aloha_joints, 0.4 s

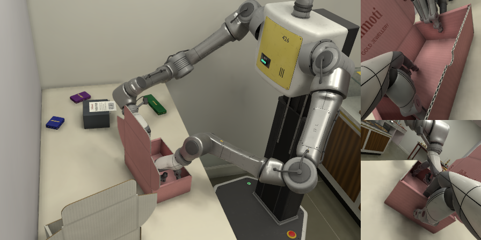R joints 39 26 -31 81 88 -72 -62, 630 -53 47, 0 30 -95, -7 95 30, 1, tips 16 38 133, 18 59 133, 7 51 67, -11 47 60. L joints 34 38 -56 104 30 -58 33, 616 111 13, 0 2 -100, -83 56 1, 75, tips 9 10 132, 16 -115 133, 7 -47 80, -11 -43 71. Torso joints 775. Base. Camera 1066 1034 1037, -39 -72 -58, -90 43 7
[0.602, 0.661, -0.985, 1.808, 0.522, -1.011, 0.567, 0.72, 0.009, 0.010, 0.132, 0.016, -0.115, 0.133, 0.007, -0.047, 0.080, -0.011, -0.043, 0.071, 0.678, 0.449, -0.548, 1.421, 1.544, -1.251, -1.085, 0.01, 0.016, 0.038, 0.133, 0.018, 0.059, 0.133, 0.007, 0.051, 0.067, -0.011, 0.047, 0.060, 0.775, 0.000, 0.000, 0.000]

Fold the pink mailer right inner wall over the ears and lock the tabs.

[0.585, 0.652, -0.987, 1.788, 0.508, -0.981, 0.566, 0.58, 0.010, 0.005, 0.133, 0.019, -0.120, 0.131, 0.007, -0.047, 0.079, -0.011, -0.044, 0.071, 0.683, 0.445, -0.547, 1.405, 1.553, -1.262, -1.082, 0.03, 0.016, 0.037, 0.133, 0.018, 0.060, 0.134, 0.007, 0.051, 0.068, -0.011, 0.047, 0.060, 0.773, 0.000, 0.000, 0.000]
